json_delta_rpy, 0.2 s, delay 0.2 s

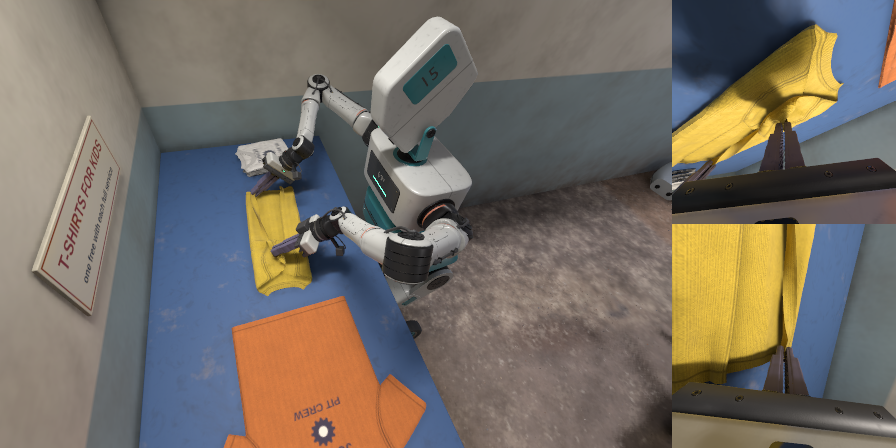R 509 -266 30, 71 -6 -70, 70 -6 71, 4. L 493 36 52, 70 -29 -65, 51 85 17, 4. Base. Camera 564 619 858, -27 -60 -76, -94 33 8

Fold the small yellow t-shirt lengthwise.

{"right": {"position": {"x": -0.1, "y": 0.0, "z": -0.1}, "rotation": {"roll": 0.2, "pitch": -0.4, "yaw": 0.0}, "grip": 0.00}, "left": {"position": {"x": -1.2, "y": 0.4, "z": -3.7}, "grip": 0.05}}
